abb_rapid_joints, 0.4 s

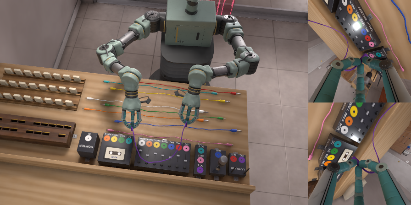R joints 96 41 -73 83 95 -95 69, 700 -275 214, 65 3 -76, 76 0 65, 5, tips 0 -16 146, 8 2 144, -8 2 143. L joints 107 13 -90 84 97 -91 91, 658 -12 215, 64 -12 -76, -75 13 -65, 5, tips 0 16 147, 7 -1 142, -8 -2 143. Torso joints 226. Base. Camera 1302 -149 1511, -50 -2 -87, -6 100 1
T_ROB_R: MoveAbsJ [96.4,41.1,-72.8,83.5,95.2,-95.2,68.6], vmax, fine, tool0;
T_ROB_R: g_MoveTo 5.4;
T_ROB_R: Set_thumb [0.0,-15.6,146.5];
T_ROB_R: Set_index [7.9,1.7,143.6];
T_ROB_R: Set_middle [-8.2,1.6,143.2];
T_ROB_L: MoveAbsJ [107.4,13.4,-89.6,83.8,97.5,-90.7,90.8], vmax, fine, tool0;
T_ROB_L: g_MoveTo 4.7;
T_ROB_L: Set_thumb [0.0,15.7,146.7];
T_ROB_L: Set_index [7.1,-1.2,142.5];
T_ROB_L: Set_middle [-8.0,-1.7,143.2];
Set_torso [225.7];
Set_base [0.0,0.0,0.0];

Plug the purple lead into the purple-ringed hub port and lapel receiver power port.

T_ROB_R: MoveAbsJ [96.3,41.4,-72.7,83.5,95.3,-95.1,68.4], vmax, fine, tool0;
T_ROB_R: g_MoveTo 0.0;
T_ROB_R: Set_thumb [0.0,-15.5,146.5];
T_ROB_R: Set_index [-2.1,0.2,138.4];
T_ROB_R: Set_middle [1.2,0.7,138.7];
T_ROB_L: MoveAbsJ [107.5,13.1,-89.7,83.7,97.4,-90.9,91.0], vmax, fine, tool0;
T_ROB_L: g_MoveTo 0.0;
T_ROB_L: Set_thumb [0.0,15.6,146.7];
T_ROB_L: Set_index [-2.0,0.0,137.5];
T_ROB_L: Set_middle [1.8,-0.8,138.6];
Set_base [10.2,117.2,3.0];
